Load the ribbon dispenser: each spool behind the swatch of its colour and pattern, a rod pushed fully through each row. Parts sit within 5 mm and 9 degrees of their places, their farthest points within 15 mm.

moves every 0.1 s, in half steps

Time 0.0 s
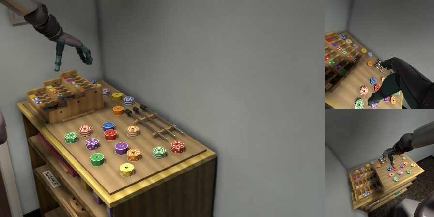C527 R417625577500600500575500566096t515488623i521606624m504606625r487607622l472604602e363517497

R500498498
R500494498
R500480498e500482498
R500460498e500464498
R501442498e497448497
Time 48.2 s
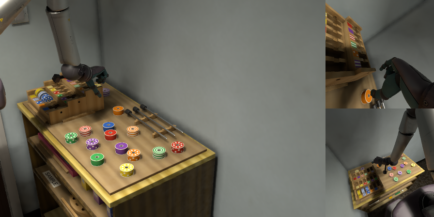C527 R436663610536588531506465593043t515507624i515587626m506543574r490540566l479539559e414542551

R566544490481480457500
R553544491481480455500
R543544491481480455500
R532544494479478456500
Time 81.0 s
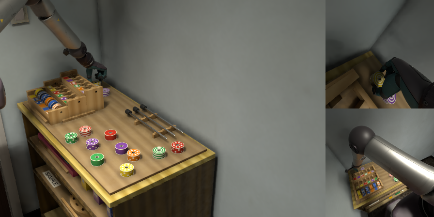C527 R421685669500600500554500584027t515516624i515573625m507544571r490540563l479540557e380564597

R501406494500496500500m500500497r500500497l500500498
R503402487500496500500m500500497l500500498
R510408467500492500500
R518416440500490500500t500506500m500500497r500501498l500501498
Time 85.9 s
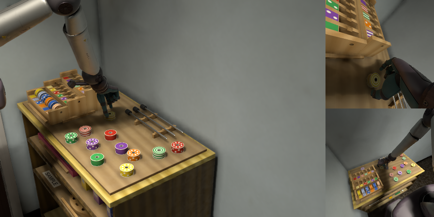C527 R445683597521598498509500600043t515507624i516587625m506544574r490541564l478540558e428555527

R487490499495490448500l500500501
R487492497495490448500r500500502
R489494497493490446500r500499501
R488496495493490446500r500499501l501499501
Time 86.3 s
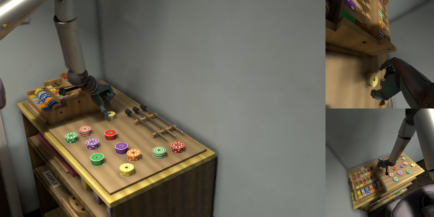C527 R444682597544590498504501600043t515507624i516587625m506544574r490541565l478540558e420548549

R489498497493490446500
R488502495493490448500
R489504497494490450500
R491508496495492456500
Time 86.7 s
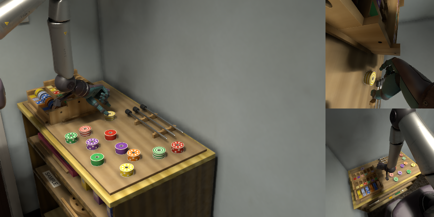C527 R443681597570571498498504600043t515507624i516587625m506544574r490540566l479540559e413552564

R493510496495494462500
R497510495497496470500
R497506495497496478500
R497504497
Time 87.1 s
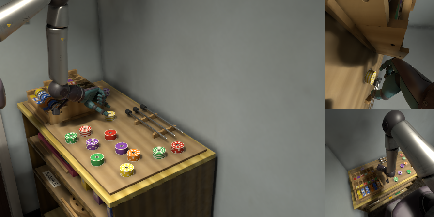C527 R443682597580560499497506600043t515507624i516587625m506544574r490540566l479539559e411559572

R498502499
hold
R500500500500500498500
hold
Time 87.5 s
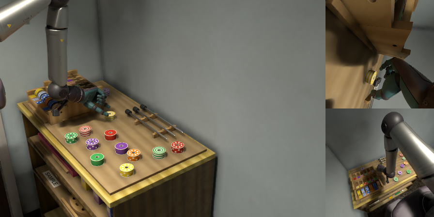C527 R443683597582557499496507600043t515507624i516587625m506544574r490540566l479539559e411561573

hold
hold
hold
R501518498t500504500i499494500
R502534500
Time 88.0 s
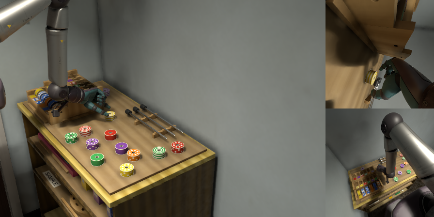C527 R443684597582557499496507600040t515509624i515584625m506544574r490540566l479539559e411561574

R502540500t501504500i500494500
R502532500t500504500i500495500
R500518498t500504500i500495500
R500508498i500495500
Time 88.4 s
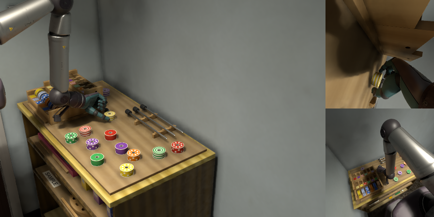C527 R443689597582557499496507600032t515513624i515577625m506544574r490540566l479539559e412567575

Rt500504500i500495500
Rt500504500i500496500
Rt500504500i500496500
Rt500501500i500499500
Rt501505499i501495499m500500499r500500498l500500499
R500498498i501494499m501500497r500500497l500500497
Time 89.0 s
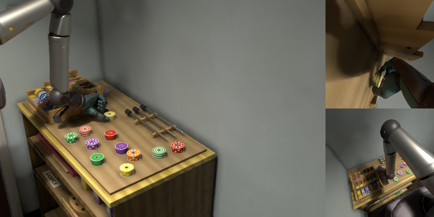C527 R443689597582557499496507600028t515516624i515574625m506544574r490540566l479539559e412567575

R500486498t501506499i501493499
R500470498502500501500m500500497r500500497l501500498
R500448498508504508500t500506500m500500497r500500497l501501498
R501432498513508518500m500500497l500501498
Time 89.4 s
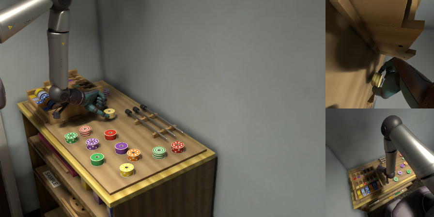C527 R443684597581559499497505600027t515516624i516573625m506544569r490540561l479540555e412564574

R498424500518510524500m500500497r500501498l500500498
R491420506519512528500e496408435
R472416521523514534500
R452410539525516535500m500500499r499501498l500501499
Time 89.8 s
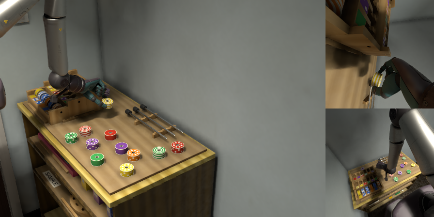C527 R442674598572569501503496600027t515516625i516573625m506544567r490541560l479540554e411549565

R433404554526516537500
R421404563526516537500
R411406567525516535500
R408408570525516535500
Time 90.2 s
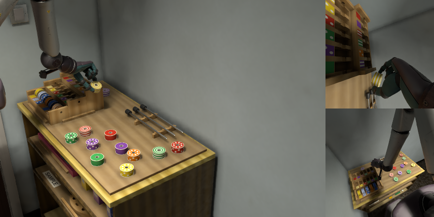C527 R428658609555583506516482597027t515516625i516573625m506544566r490542558l478541553e403534558

R407410572523514534500
R407412572522514532500
R405414573522514532500
R403416573522514532500e437452480
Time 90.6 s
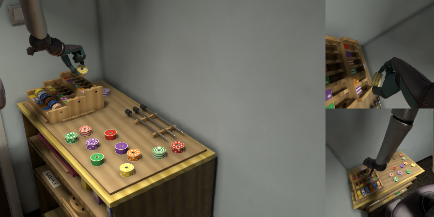C527 R412644621540590513527474593027t515516625i516573625m506544566r490542558l478541553e391523555

R403420575525514533500
R401426576525514533500
R401436576525516535500
R401450574526516537500
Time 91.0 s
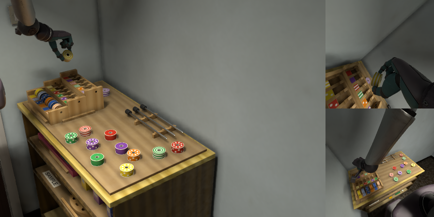C527 R398634633527594521538469587027t515516625i516573625m506544566r490542558l478541553e383517553

R410470568526516537500
R422494558526516537500
R441528545523514534500
R456560531522512530500
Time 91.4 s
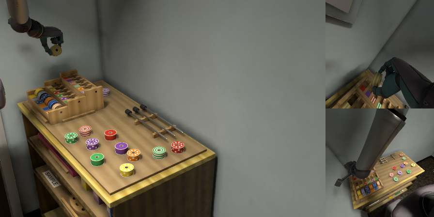C527 R383633644509594534554467578027t515517625i516573625m506544566r490542558l478541553e383519557

R474592519519512526500
R487612507518510522500e586614574
R496618499515508519500e585624568
R499612496513508518500e574622556
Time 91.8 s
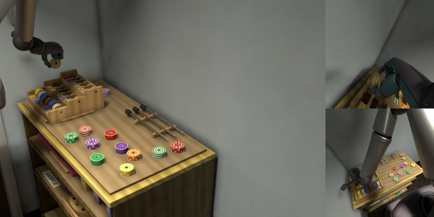C527 R381650647499591542562467572027t515517625i516573625m506544566r490542558l478541553e395535569

R501596494510506514500
R501582494509504510500
R499562494506502507500
R497546497
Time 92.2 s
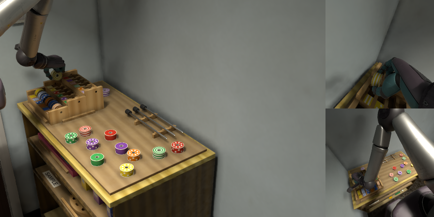C527 R381662646495589545565468569027t515517625i516573625m506544566r490542558l478541553e403551575

R499528496
R500514498
hold
R502500500500502500500
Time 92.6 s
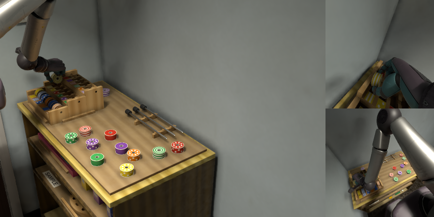C527 R381666646495589546566468568027t515517625i516573625m506544566r490542558l478541553e404554577

R500498498
hold
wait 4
R501498496
hold
